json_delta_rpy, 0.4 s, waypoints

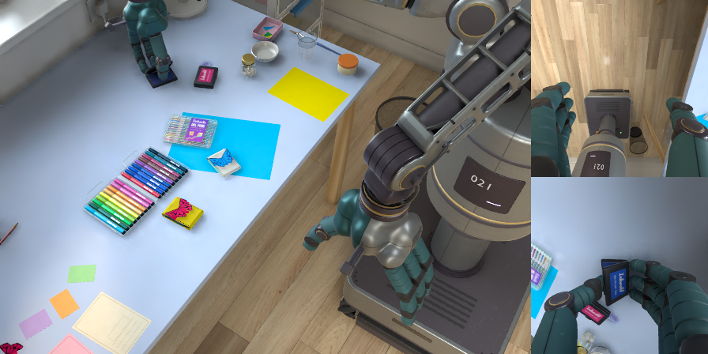R 248 -1025 775, 9 17 -98, -46 -87 -19, 41, tips 0 -34 230, 37 34 234, 0 35 234, -37 35 234. L 640 -131 985, 0 0 -100, 0 -100 0, 202, tips 0 120 232, 37 -117 234, 0 -117 234, -37 -117 234. Camera 1216 7 2005, -51 -33 -79, -56 83 1

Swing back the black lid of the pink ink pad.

{"right": {"position": {"x": -3.4, "y": -8.3, "z": 15.8}, "rotation": {"roll": -7.4, "pitch": 4.2, "yaw": -0.3}, "grip": 0.25, "thumb": {"thumb_x": 0.0, "thumb_y": -6.9, "thumb_z": 1.6}, "index": {"index_x": 0.0, "index_y": 4.9, "index_z": 1.0}, "middle": {"middle_x": 0.0, "middle_y": 4.2, "middle_z": 1.0}, "ring": {"ring_x": 0.0, "ring_y": 3.4, "ring_z": 0.6}}, "left": {"position": {"x": 0.2, "y": 0.5, "z": 0.0}, "rotation": {"roll": 0.0, "pitch": -0.1, "yaw": 0.0}}}
